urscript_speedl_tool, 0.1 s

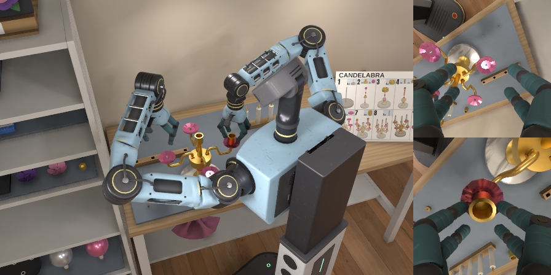R 74 1069 1173, -2 100 -1, -92 -2 38, 35, tips 18 -26 131, 19 26 131, -19 25 131, -19 -25 131. L -175 925 1014, 3 99 10, -97 0 23, 65, tips 18 40 131, 19 -41 131, -19 -40 131, -19 40 131. Base. Camera 1285, -2 68 73, 100 3 0

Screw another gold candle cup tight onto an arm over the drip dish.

speedl(in_tool([0.002, 0.035, -0.004, 0.02, 0.01, -1.91]), a=5) # right
rq_move(174) # right
set_thumb([0.000, 0.000, 0.000]) # right
set_index([0.000, 0.000, 0.000]) # right
set_middle([0.000, 0.000, 0.000]) # right
set_ring([0.000, 0.000, 0.000]) # right
speedl(in_tool([0.000, 0.000, 0.000, 0.00, 0.00, 0.00]), a=5) # left
rq_move(106) # left
set_thumb([0.000, 0.000, 0.000]) # left
set_index([0.000, 0.000, 0.000]) # left
set_middle([0.000, 0.000, 0.000]) # left
set_ring([0.000, 0.000, 0.000]) # left
set_base([0.000, 0.000, 0.00])
